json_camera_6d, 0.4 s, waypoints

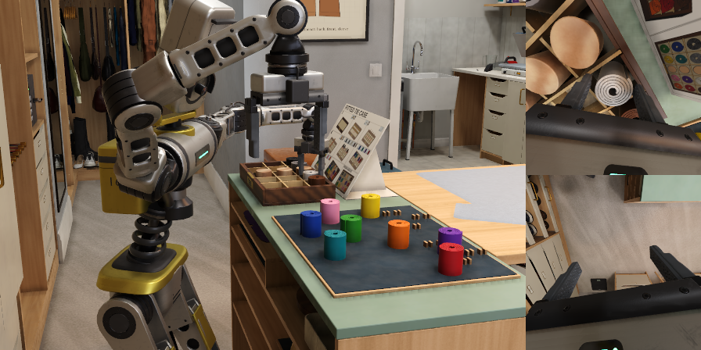R 40 -47 1049, 1 97 25, 90 -11 41, 110. L 167 -8 2194, 1 97 24, 83 13 -55, 67. Base. Camera 602, -1 -97 -24
{"right": {"position": [0.040, -0.047, 1.049], "rotation": [-0.427, -0.219, 0.877, 0.904, -0.113, 0.412], "gripper": 0.110}, "left": {"position": [0.167, -0.008, 2.194], "rotation": [0.563, -0.202, 0.801, 0.826, 0.131, -0.548], "gripper": 0.067}, "base": [0.000, 0.000, 0.000]}

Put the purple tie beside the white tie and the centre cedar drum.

{"right": {"position": [0.041, -0.047, 1.049], "rotation": [-0.427, -0.219, 0.877, 0.904, -0.111, 0.413], "gripper": 0.110}, "left": {"position": [0.172, -0.033, 2.177], "rotation": [0.567, -0.202, 0.798, 0.824, 0.132, -0.552], "gripper": 0.070}, "base": [0.000, 0.000, 0.000]}
